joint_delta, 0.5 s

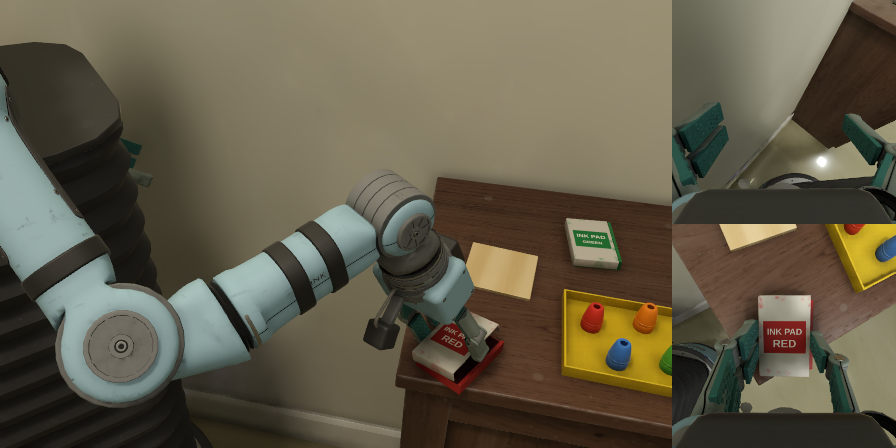R joints 10 42 94 42 -77 -14, 439 -417 842, 42 0 -91, 26 -96 12, 56. L joints -46 -3 125 29 -27 -23, 267 154 808, 82 -21 -54, -11 -97 21, 120. Torso joints 360. Camera 67 -778 1388, 41 67 -61, 85 -52 0

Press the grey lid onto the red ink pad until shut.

R548464457458448473495
